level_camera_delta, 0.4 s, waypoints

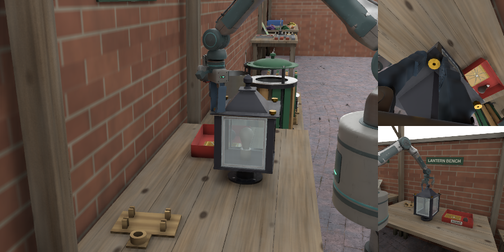R 93 380 1485, 0 100 0, -33 0 94, 32. Base. Camera 684, 0 29 96, 100 1 0

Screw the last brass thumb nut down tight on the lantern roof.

R490499489500387500500 B500500500
